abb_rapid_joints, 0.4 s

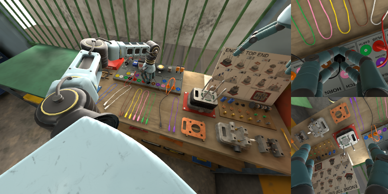R joints 126 -11 -126 24 -38 107 122, 548 -24 1228, 0 0 -100, 0 100 0, 112, tips 19 -66 131, 19 66 131, -19 66 131, -19 -66 131. L joints 87 56 -101 72 -86 85 111, 504 401 889, -16 1 -99, -9 100 3, 0, tips 19 5 130, 19 -6 131, -19 -8 131, -19 9 132. Torso joints 709. Base. Head 43 54. Camera 109 52 1400, 43 40 -81, 68 -74 0
T_ROB_R: MoveAbsJ [126.1,-11.2,-126.3,24.1,-37.7,107.1,121.6], vmax, fine, tool0;
T_ROB_R: g_MoveTo 111.7;
T_ROB_R: Set_thumb [18.6,-65.9,131.2];
T_ROB_R: Set_index [18.6,65.7,131.2];
T_ROB_R: Set_middle [-18.6,65.7,131.2];
T_ROB_R: Set_ring [-18.6,-65.7,131.2];
T_ROB_L: MoveAbsJ [86.6,56.4,-101.3,72.4,-85.8,84.9,111.0], vmax, fine, tool0;
T_ROB_L: g_MoveTo 0.0;
T_ROB_L: Set_thumb [18.6,5.2,130.3];
T_ROB_L: Set_index [18.6,-6.3,130.7];
T_ROB_L: Set_middle [-18.6,-7.7,131.3];
T_ROB_L: Set_ring [-18.6,9.0,131.6];
Set_torso [709.3];
Set_base [0.0,0.0,0.0];
Set_head [42.6,53.7];

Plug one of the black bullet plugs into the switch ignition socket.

T_ROB_R: MoveAbsJ [126.1,-11.2,-126.3,24.3,-37.7,107.0,121.6], vmax, fine, tool0;
T_ROB_L: MoveAbsJ [86.7,56.6,-101.3,72.6,-85.9,84.9,111.1], vmax, fine, tool0;
T_ROB_L: g_MoveTo 8.8;
T_ROB_L: Set_thumb [18.6,13.0,130.8];
T_ROB_L: Set_index [18.6,-12.8,130.9];
T_ROB_L: Set_middle [-18.6,-12.7,130.7];
T_ROB_L: Set_ring [-18.6,12.9,130.6];
Set_base [0.0,-0.1,0.0];
